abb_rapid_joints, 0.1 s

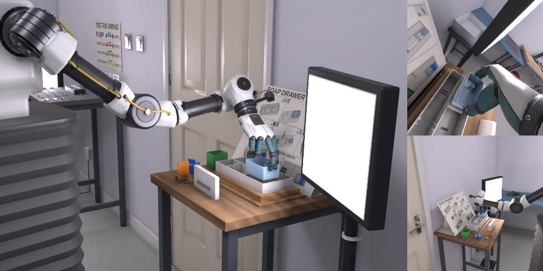R joints 44 11 52 -30 -97 89, 549 -438 106, 0 0 -100, -18 -98 0, 84, tips 16 -3 124, 23 96 125, 6 96 126, -10 43 56, -22 42 51. Torso joints 442. Base. Camera -520 -1436 543, 63 74 -24, 76 -65 0
MoveAbsJ [44.2,10.5,51.7,-30.0,-97.1,89.2], vmax, fine, tool0;
g_MoveTo 84.3;
Set_thumb [16.0,-3.3,124.4];
Set_index [23.1,95.8,125.2];
Set_middle [6.1,96.2,125.6];
Set_ring [-10.3,42.7,55.8];
Set_little [-21.9,41.8,51.2];
Set_torso [442.3];
Set_base [0.0,0.0,0.0];

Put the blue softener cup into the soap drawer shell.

MoveAbsJ [44.0,10.5,51.1,-30.0,-96.4,89.7], vmax, fine, tool0;
g_MoveTo 69.6;
Set_thumb [16.7,20.8,125.4];
Set_index [21.8,80.8,126.2];
Set_middle [6.2,86.0,125.5];
Set_ring [-10.6,42.3,56.0];
Set_little [-21.2,40.9,51.9];
Set_base [0.1,0.0,0.0];
